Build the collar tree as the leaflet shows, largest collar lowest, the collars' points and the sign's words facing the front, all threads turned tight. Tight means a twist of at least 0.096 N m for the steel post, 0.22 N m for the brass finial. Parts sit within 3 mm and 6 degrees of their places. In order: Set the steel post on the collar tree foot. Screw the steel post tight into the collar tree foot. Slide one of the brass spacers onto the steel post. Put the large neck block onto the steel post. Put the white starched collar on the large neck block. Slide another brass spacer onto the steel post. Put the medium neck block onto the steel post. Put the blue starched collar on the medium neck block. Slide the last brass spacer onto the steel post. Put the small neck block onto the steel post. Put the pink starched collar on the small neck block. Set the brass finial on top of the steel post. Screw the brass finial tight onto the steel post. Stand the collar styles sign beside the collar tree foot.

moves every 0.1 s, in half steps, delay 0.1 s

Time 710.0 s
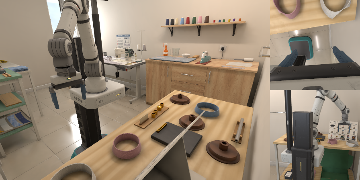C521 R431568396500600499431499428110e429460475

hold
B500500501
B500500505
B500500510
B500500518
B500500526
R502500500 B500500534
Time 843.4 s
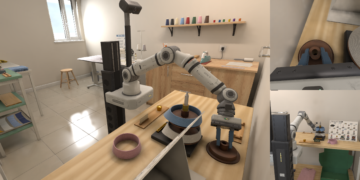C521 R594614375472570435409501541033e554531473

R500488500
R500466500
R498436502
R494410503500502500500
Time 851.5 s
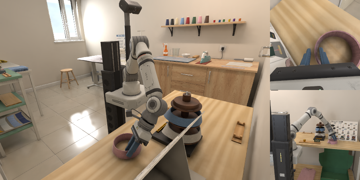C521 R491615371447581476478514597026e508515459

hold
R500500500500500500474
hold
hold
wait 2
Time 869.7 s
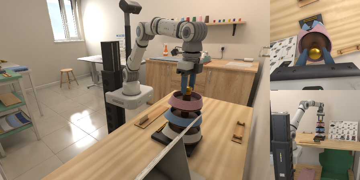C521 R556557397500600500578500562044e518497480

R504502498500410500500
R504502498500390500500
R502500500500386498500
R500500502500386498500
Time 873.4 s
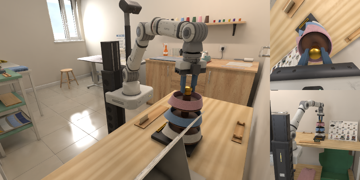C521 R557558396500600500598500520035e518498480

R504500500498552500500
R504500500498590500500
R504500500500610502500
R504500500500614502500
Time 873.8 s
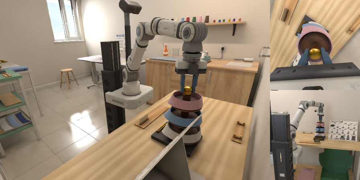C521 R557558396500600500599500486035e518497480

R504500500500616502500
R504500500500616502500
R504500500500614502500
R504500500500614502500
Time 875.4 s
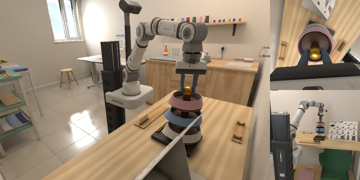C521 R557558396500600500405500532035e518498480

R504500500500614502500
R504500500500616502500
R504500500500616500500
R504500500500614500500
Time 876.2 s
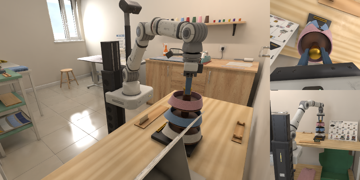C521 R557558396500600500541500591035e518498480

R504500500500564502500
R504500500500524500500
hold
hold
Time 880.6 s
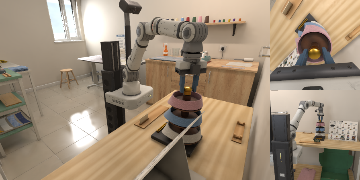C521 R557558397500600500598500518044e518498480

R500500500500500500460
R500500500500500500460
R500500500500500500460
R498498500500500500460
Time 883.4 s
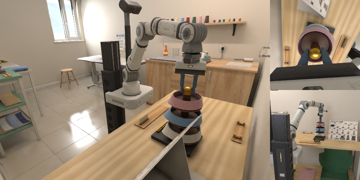C521 R557558396500600500412501547035e518497480

R504500500500614502500
R504500500500614500500
R504500500500616500500
R504500500500616500500
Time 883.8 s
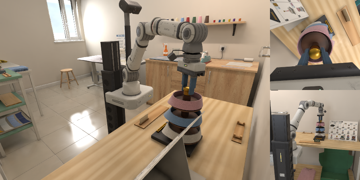C521 R557558396500600500476500597035e518498480

R504500500500614500500
R504500500500614500500
R504500500498610500500
R504500500498574500500
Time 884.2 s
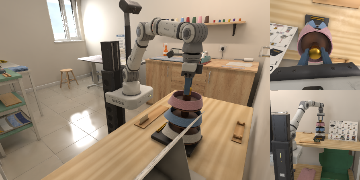C521 R557558396500600500555500583035e518498480

hold
R504498500500506502500
hold
hold
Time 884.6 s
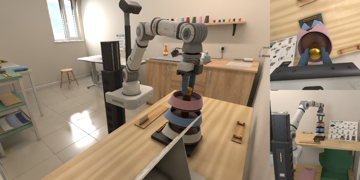C521 R557558396500600500579500561035e518498480

R500500500500500500500
hold
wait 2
R502500500500500500510
R502500500500500500509
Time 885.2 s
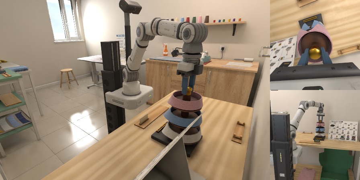C521 R557558396500600501579500561035e518498480

hold
hold
hold
R500498500498468500500
R500498500498422500500
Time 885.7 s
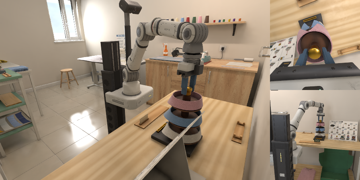C521 R557558396500600501579500561044e518498480

R500498502500394498500
R500500500502388498500
R500500500502388500500
R500500500500388500500
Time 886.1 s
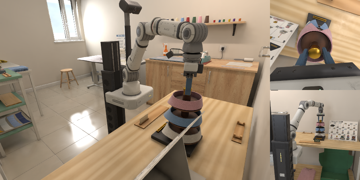C521 R557558396500600500524500597044e518498480

R500500502500386498500
R500500500500386498500
R500500500502386500500
R500500500502386500500
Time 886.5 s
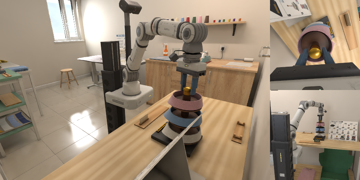C521 R557558397500600500444501583044e518497480

R500500500500386500500
R500498500500388498500
R500498502502388498500
R498500500502386500500
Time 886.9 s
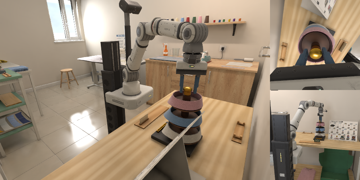C521 R557558397500600500401500515044e518498480

R500500500500386500500
R500500500500386500500
R500500500500386498500
R500500500500388498500
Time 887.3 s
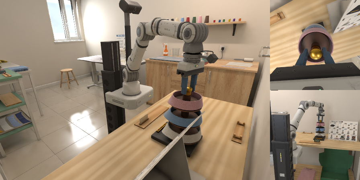C521 R557558397500600500423500436044e518498480

R500498500500388500500
R500498500500386500500
R500500500502386500500
R498500500502386500500
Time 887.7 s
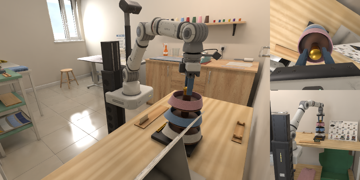C521 R557558396500600500495500400044e518498480

R500500500500386500500
R500500500500388498500
R500498502500388498500
R498500500500386498500
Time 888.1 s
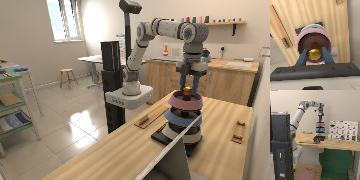C521 R557558396500600500570500429044e518498480

R500500500500386500500
R500500500500388500500
R500500500500420500500
R500498500500464500500
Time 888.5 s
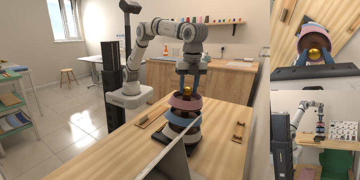C521 R557558396500600500600500504044e518498480

hold
R500500500500500500460
R500500502500502500460
R500500502500500500460
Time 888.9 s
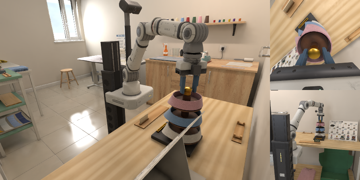C521 R557558396500600499598500520044e518498480

R502500502500500498464
R504500502500502500500
R504500502500534500500
R504500502500578500500
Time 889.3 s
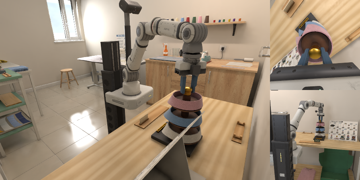C521 R557558396500600499598501519035e518497481

R504500502500606500500
R504500502500614500500
R504500502500614500500
R504500502500614500500
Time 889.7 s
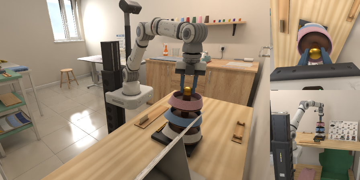C521 R557558396500600500589500454035e518498480

R504500502500616500500
R504500500500616502500
R504500500500616502500
R504500500498614500500
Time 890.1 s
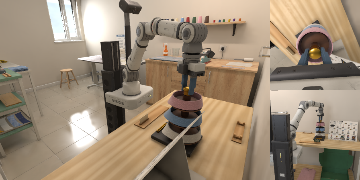C521 R556558396500600500526500403035e518498480

R504500500498614500500
R504500500498616500500
R504500500498616500500
R504500500498616502500
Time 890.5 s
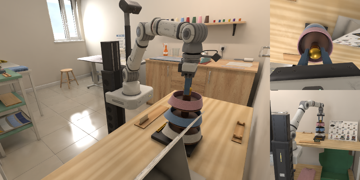C521 R556558397500600501446500416035e518498480

R504500500498614502500
R504500500498614502500
R504500500498616502500
R504500500498616502500
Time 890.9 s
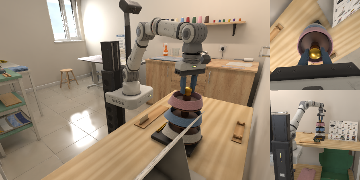C521 R557559397500600500401501483035e518498480

R504500500500614502500
R502500500500614502500
R502500500500616502500
R502500500500616502500
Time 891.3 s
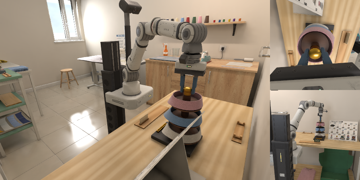C521 R557559397501600500421501561035e518497480

R502500500500614502500
R502500500500614502500
R502500500500614500500
R502500500500614500500
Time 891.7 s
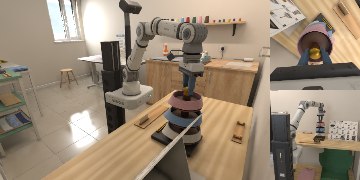C521 R557559396500600499493501600035e518497480

R502500500500614500500
R502500500500612500500
R502500502500580500500
R502500502500536500500
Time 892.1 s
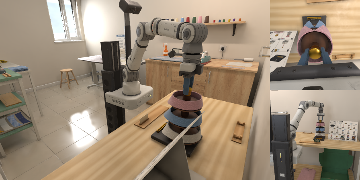C521 R557559396500600500569500572035e518498480

hold
hold
R502500502500500500510
R502500502500500500509
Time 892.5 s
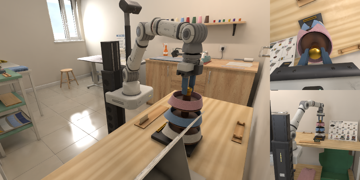C521 R557559396500600500580500560035e518498480

hold
hold
R500500500500498500500
R500500500500466500500
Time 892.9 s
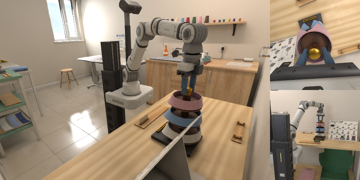C521 R557559397500600500580500560044e518498480

R500498500500422500500
R500498500500394500500
R500500500500386500500
R500500500502386500500
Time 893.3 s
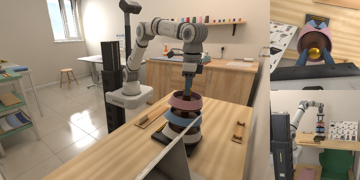C521 R557559397500600500534500594044e518497480

R500500500502386498500
R500500500502386498500
R498498500500386498500
R500498500500386500500
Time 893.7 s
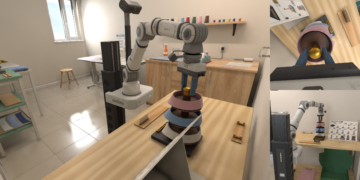C521 R557559397500600500453500588044e518498480

R500500500500388500500
R500500500502388500500
R498500500502386500500
R500500500500386498500
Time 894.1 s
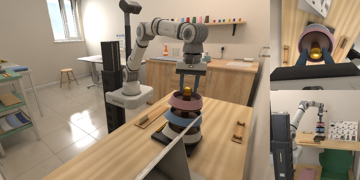C521 R557559396500600500403500525044e518498480

R500500502500386498500
R500498502500386500500
R500500500502386500500
R500500500502386500500
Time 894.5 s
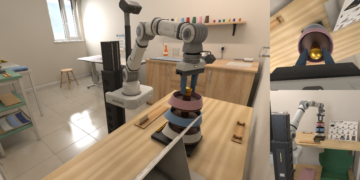C521 R557559397500600500417500445044e518497480

R498500500500386500500
R500498500500386498500
R500498500500386498500
R500500498500388500500
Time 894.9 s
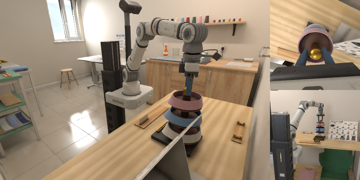C521 R557559397500600500485500401044e518498480

R500500500500388500500
R500500502502386500500
R500500500502386500500
R500500500500386498500
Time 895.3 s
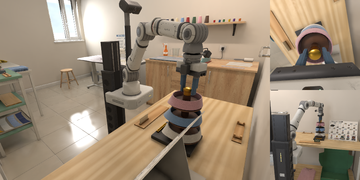C521 R557559397500600500563500423044e518498480

R500500500500386498500
R498498500500386500500
R500500500500388500500
R500500500500420498500
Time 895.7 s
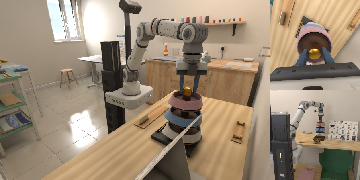C521 R557559396500600500600500495044e518498480

R500498500500464500500
R500498500500492500500
R502500502500500500460
R498500500500502500460
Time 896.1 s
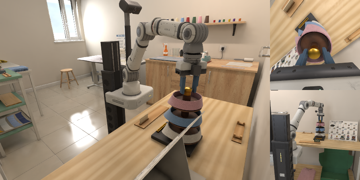C521 R557559396500600500598500521044e518498480

R498500500500500500460
hold
R504500500500500500464
hold
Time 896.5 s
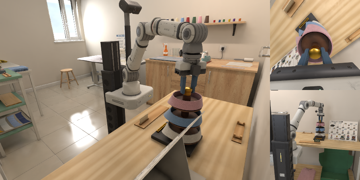C521 R557559396500600500598501521035e518498480

R504500500500502498500
R504500500500532500500
R504500502500572500500
R504500500500598500500
R504500500500606500500
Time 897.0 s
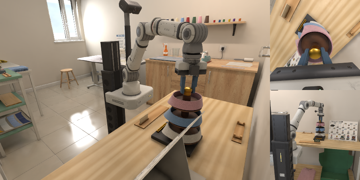C521 R557559396500600500600500496035e518498480

R504500500498608500500
R504500500498608502500
R504500500500606500500
R504500500500606500500
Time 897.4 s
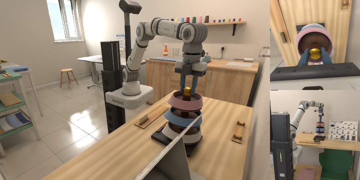C521 R557559396500600500569500428035e518498480

R504500500500608500500
R504500500500608500500
R504500500498606500500
R504500500498606502500
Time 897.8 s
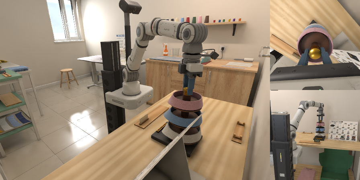C521 R557559396500600500499500400035e518498480

R504500500498608502500
R504500500498608502500
R504500500498608500500
R504500500498606500500
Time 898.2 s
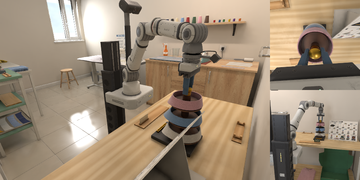C521 R557559397500600501429500429035e518498480

R504500500498606502500
R504500500498606502500
R504500500500594502500
R504500500500574502500
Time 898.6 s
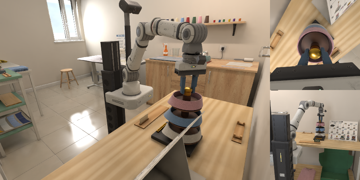C521 R557559396500600500400500498035e518498480

R504500500500560502500
R504500500500556502500
R504500500500556502500
R504500500500556500500
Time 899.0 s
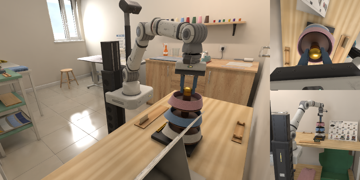C521 R557559396500600500410500544035e518498480

R504500500500558500500
R504500500500558500500
R504500500500542500500
hold
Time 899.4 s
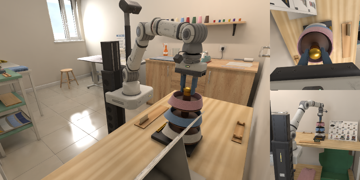C521 R557559396500600500435500576035e518498480

hold
R500500500500500500500
hold
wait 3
R502500500500500500511
